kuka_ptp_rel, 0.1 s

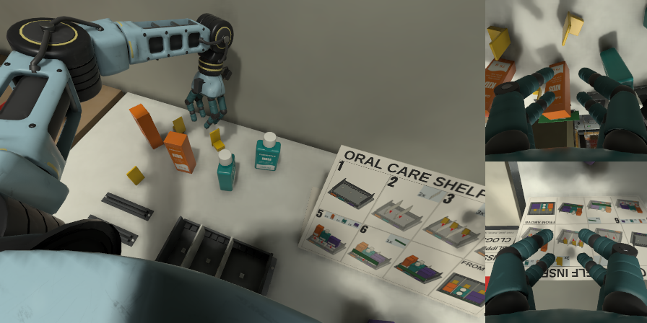R joints 119 89 -100 129 103 -104 -48, 342 -334 1155, 0 0 -100, 0 100 0, 30, tips 19 -23 131, 19 23 131, -19 23 131, -19 -23 131. L joints 91 39 -107 67 -78 95 -77, 505 295 1002, -34 8 -94, -24 -97 0, 30, tips 19 23 131, 19 -23 131, -19 -23 131, -19 23 131. Torso joints 796. Base. Head 22 57. Camera 119 25 1483, 50 20 -84, 37 -93 0

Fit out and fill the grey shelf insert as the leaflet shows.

R: GRIP(30.1)
L: PTP_REL {A1 -0.92, A2 -1.26, A3 -0.46, A4 -1.11, A5 -1.34, A6 -0.73, A7 -3.51}
L: GRIP(29.3)
